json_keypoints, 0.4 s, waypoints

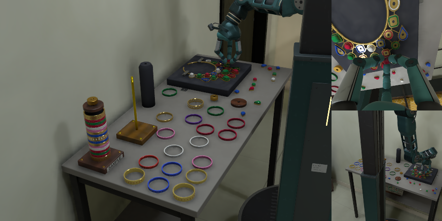R 237 356 77, 0 -1 -100, 53 -85 1, 13, tips 0 -16 152, 12 7 152, -14 8 152. Base. Camera -1338 158 739, 83 25 -49, 26 -96 -5
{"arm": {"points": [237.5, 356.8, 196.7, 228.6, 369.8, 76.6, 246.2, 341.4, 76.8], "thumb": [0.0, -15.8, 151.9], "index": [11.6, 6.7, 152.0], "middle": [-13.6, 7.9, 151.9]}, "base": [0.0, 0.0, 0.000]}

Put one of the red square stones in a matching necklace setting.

{"arm": {"points": [237.0, 360.6, 196.6, 231.4, 368.8, 76.6, 242.2, 351.6, 76.6], "thumb": [0.0, -10.8, 149.9], "index": [4.9, 2.6, 148.3], "middle": [-6.9, 3.8, 148.3]}}
